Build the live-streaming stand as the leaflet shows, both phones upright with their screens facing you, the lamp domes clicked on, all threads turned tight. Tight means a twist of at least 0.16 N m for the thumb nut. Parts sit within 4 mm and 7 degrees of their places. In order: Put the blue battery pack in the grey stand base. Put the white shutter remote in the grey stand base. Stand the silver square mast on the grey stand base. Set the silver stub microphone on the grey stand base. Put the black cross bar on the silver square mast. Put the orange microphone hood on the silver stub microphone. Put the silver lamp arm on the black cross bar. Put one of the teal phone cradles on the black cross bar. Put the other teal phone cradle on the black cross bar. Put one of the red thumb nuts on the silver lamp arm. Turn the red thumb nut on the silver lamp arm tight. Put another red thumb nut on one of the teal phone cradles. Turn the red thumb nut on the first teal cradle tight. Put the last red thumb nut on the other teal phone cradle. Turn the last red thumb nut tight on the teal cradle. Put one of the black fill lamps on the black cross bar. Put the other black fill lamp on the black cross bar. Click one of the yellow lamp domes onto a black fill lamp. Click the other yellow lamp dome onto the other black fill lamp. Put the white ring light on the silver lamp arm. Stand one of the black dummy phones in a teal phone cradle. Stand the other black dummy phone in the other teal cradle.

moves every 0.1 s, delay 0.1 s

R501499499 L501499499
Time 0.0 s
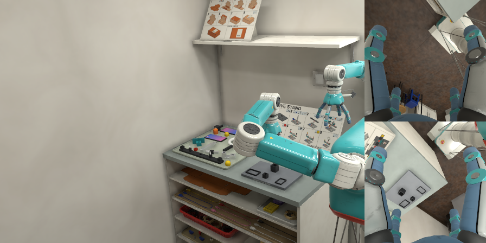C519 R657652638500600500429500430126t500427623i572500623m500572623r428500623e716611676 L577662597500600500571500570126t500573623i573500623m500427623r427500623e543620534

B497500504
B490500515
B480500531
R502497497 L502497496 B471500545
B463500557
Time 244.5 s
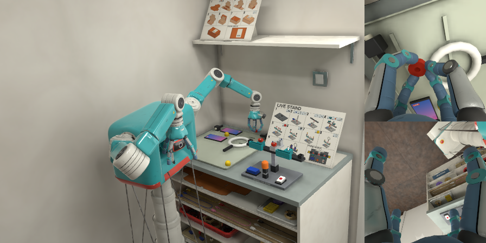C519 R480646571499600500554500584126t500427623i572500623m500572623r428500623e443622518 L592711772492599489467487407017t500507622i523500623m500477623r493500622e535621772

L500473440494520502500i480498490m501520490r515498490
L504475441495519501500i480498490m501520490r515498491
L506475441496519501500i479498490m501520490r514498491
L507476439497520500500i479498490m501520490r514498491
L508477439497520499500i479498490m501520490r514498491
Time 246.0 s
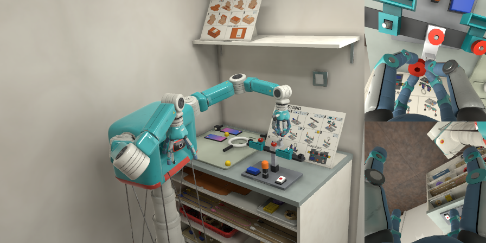C519 R480646571500600500554500584126t500427623i572500623m500572623r428500623e443622518 L607679672494600494401493490017t500507622i523500623m500477623r493500622e566625737

L502504463501511494500i479497489m502520490r514497491
L501509476501508496500i479497489m502520490r514497491
L500507489i479497489m502521490r514497491
Li479497490m502520491r514497492
Lt501491495i479497490m502520491r514497492
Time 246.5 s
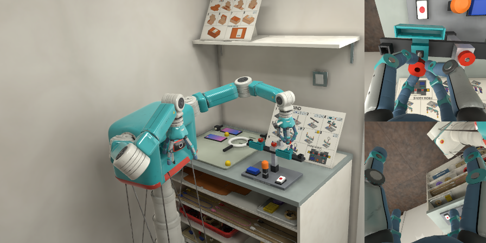C519 R480646571500600500554500584126t500427623i572500623m500572623r428500623e443622518 L608682657501600496400501505017t500507622i523500623m500477623r493500622e571626722

Li479497490m502520491r514497492
Li479497490m502521490r514497492
Li479497489m502521489r514497491
L499499500i479497489m502521489r514497491
L499502499i479497490m502521490r514497491
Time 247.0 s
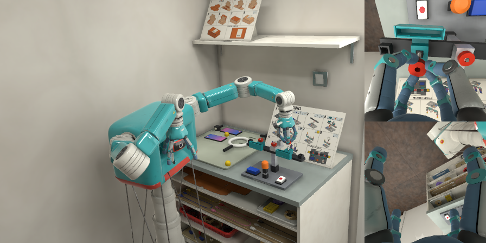C519 R480646571500600500554500584126t500427623i572500623m500572623r428500623e443622518 L608682658501600496400501505017t500507622i523500623m500477623r493500622e570626722

L499504499i479497490m502520491r514497492
L499505500i479497490m502520491r514497492
L499503500i479497490m502520491r514497492
L499501500i479497490m502521490r514497492
Li479497490m502521490r514497492
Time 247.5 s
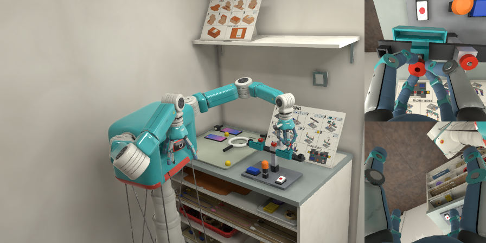C519 R480646571500600500554500584126t500427623i572500623m500572623r428500623e443622518 L608685657501600496400501505017t500507622i523500623m500477623r493500622e571627722

Li479497490m502521490r514497492
Li479497490m502521490r514497492
Li479497490m502521490r514497492
Li479497490m502521490r514496492
L499500501i479497490m502521490r514496492
Li479496490m502521490r514496492
L499501501i479496490m502521490r514496492
Lt501491495i479496490m502521490r514496492
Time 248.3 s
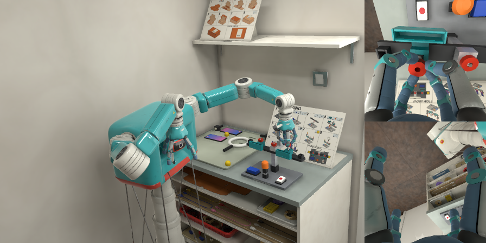C519 R480646571500600500554500584126t500427623i572500623m500572623r428500623e443622518 L608685657501600496400501505017t500507622i523500623m500477623r493500622e571627722

Lt501491495i479496490m502521490r514496492
L499499500t501491495i479496490m502521490r514496492
Lt501491495i479496490m502521490r514496492
L500500500t501491495i479496490m502521490r514496492
L500501501t501491495i479496490m502521490r514496492
L499502501t501491495i479496490m502521490r514496492
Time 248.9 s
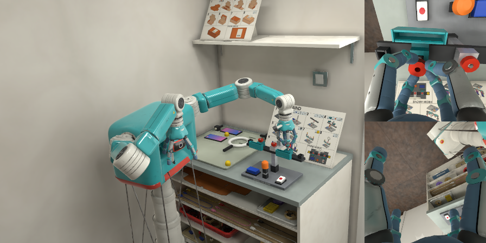C519 R480646571500600500554500584126t500427623i572500623m500572623r428500623e443622518 L608686657501600496400501505017t500508622i523500623m500477623r492500622e571628722

L499504501t501491495i479496490m502521490r514496492
L499505501i479496490m502521490r513496492
L499504500i479496490m502521490r513496492
L499501500i479496490m502521490r513496492
Lt501492495i479496490m502521490r513496492
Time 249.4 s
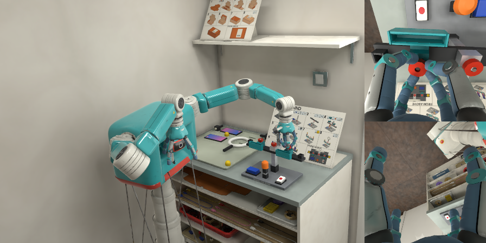C519 R480646571500600500554500584126t500427623i572500623m500572623r428500623e443622518 L608688657501600496400501505017t500507622i523500623m500477623r493500622e571629722

Lt501492495i479496489m502521490r513496492
Lt501492495i479496489m502521490r513496492
Lt500496498i489498496m501511496r507498497
Lt500500501i499500500m500501500r500500501
Lt500501500i501500500m500499500r499500500
Lt500503500i502500500m500498500r497500500
Lt500504499i503500499m500497499r496500499
Lt500513500i508500500m500492500r487500500
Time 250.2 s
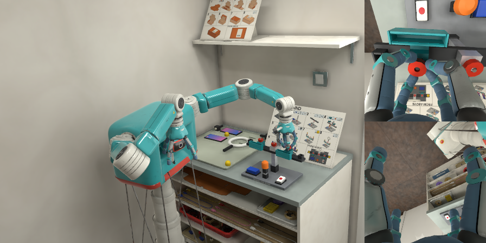C519 R480646571500600500554500584126t500427623i572500623m500572623r428500623e443622518 L608689657501600496400501505022t500510622i526500623m500474623r490500623e571629722

Lt500520501i515500500m500484500r479500500
Lt500518501i511500500m500488500r481500501
Li505500500m500495500
Li498500500m500502500
L500495500i495500500m500505500
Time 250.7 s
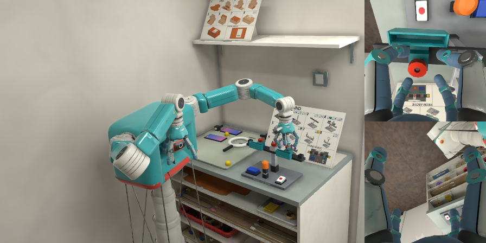C519 R480646571500600500554500584126t500427623i572500623m500572623r428500623e443622518 L608689657501600496400501505056t500531623i537500623m500462623r470500623e571629722

L500488500i495500500m500506500
L499486500m500504500
hold
hold
hold
